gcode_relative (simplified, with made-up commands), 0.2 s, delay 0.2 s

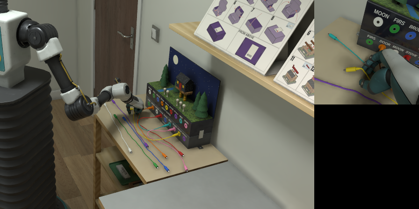R 427 -441 18, 23 23 -95, 71 -71 0, 21, tips 15 29 124, 23 65 125, 6 65 125, -10 41 63, -21 39 58. Base. Camera -1310 -1098 1067, 84 25 -47, 33 -94 8

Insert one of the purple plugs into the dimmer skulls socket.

G91 G1 X0.0 Y0.1 Z7.5 A0.0 B0.0 C0.0 S22.1
M100 (middle) 0.0 -1.4 0.0
M100 (ring) 0.0 0.3 1.0
